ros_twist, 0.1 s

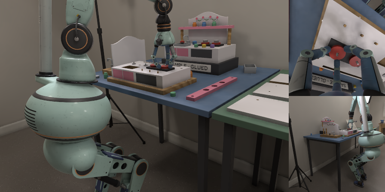R 277 -186 859, 2 0 -100, 6 100 1, 40, tips 0 -27 146, 25 15 146, -24 14 146. Base. Camera -485 -850 1060, 64 69 -32, 72 -70 -7

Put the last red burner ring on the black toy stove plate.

twist: {linear: {x: 0.000, y: 0.000, z: 0.000}, angular: {x: 0.00, y: 0.00, z: 0.00}}
gripper: {position: 0.026}
thumb: {thumb_x: 0.000, thumb_y: -0.030, thumb_z: 0.010}
index: {index_x: 0.040, index_y: 0.030, index_z: 0.020}
middle: {middle_x: -0.050, middle_y: 0.030, middle_z: 0.020}
cmd_vel: {linear: {x: 0.000, y: 0.000}, angular: {z: 0.00}}
